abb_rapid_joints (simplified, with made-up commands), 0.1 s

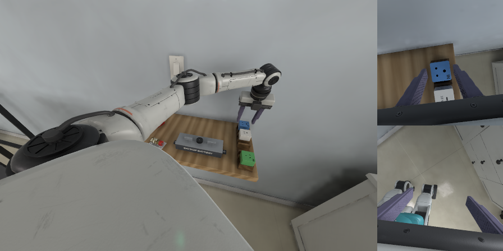R joints -14 131 41 130 -47 79 -124, 295 -229 229, 0 0 -100, 0 -100 0, 128. L joints 87 30 -82 54 71 -87 63, 662 321 85, 20 17 -97, 64 -77 0, 62. Torso joints 364. Base. Head 55 40. Camera 119 69 483, 44 63 -64, 82 -58 0
T_ROB_R: MoveAbsJ [-14.5,130.6,41.0,130.4,-47.0,79.3,-123.6], v10, fine, tool0;
T_ROB_R: g_MoveTo 128.0;
T_ROB_L: MoveAbsJ [87.2,30.1,-82.4,53.9,70.9,-86.7,63.2], v10, fine, tool0;
T_ROB_L: g_MoveTo 62.3;
Set_torso [364.4];
Set_base [0.0,0.0,0.0];
Set_head [54.7,40.0];

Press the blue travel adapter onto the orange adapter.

T_ROB_L: MoveAbsJ [84.9,29.8,-82.4,53.3,70.0,-84.4,63.4], v150, fine, tool0;
Set_base [-0.1,0.0,0.0];
Set_head [54.6,40.0];
